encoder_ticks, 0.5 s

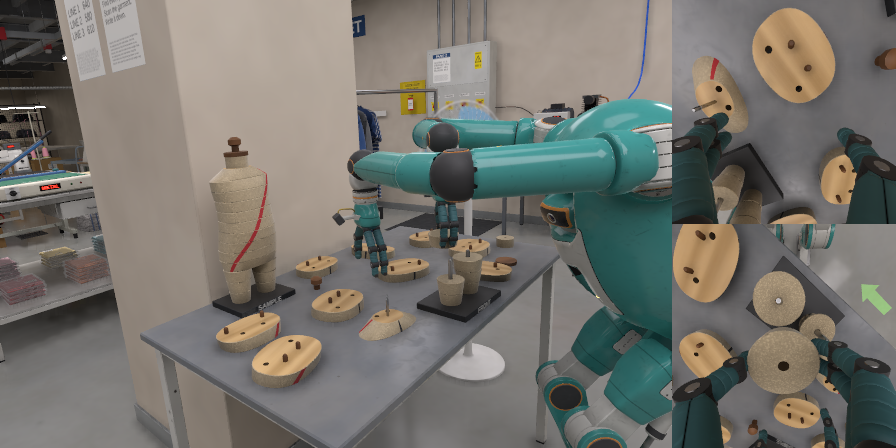R joints 115 47 -72 116 96 -91 0, 401 -26 883, 0 -1 -100, -9 100 -1, 60, tips 0 -40 145, 12 36 146, -12 37 147. L joints 113 31 -74 67 -92 90 -6, 586 0 836, 0 0 -100, 41 -91 0, 120, tips 0 69 146, 12 -68 147, -12 -67 147. Torso joints 379. Base. Camera 534 1041 1195, 12 -96 -24, -99 -10 -7
3360,2581,1224,3369,3143,1017,2046,60,0,-40,145,12,36,146,-12,37,147,3328,2402,1211,2811,1004,3068,1985,120,0,69,146,12,-68,147,-12,-67,147,379,0,0,2048

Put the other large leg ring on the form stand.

3386,2469,1202,3297,3126,1033,2068,45,0,-23,142,12,22,144,-12,23,145,3328,2403,1212,2813,1004,3068,1986,120,0,69,146,12,-68,147,-12,-68,147,379,0,0,2048
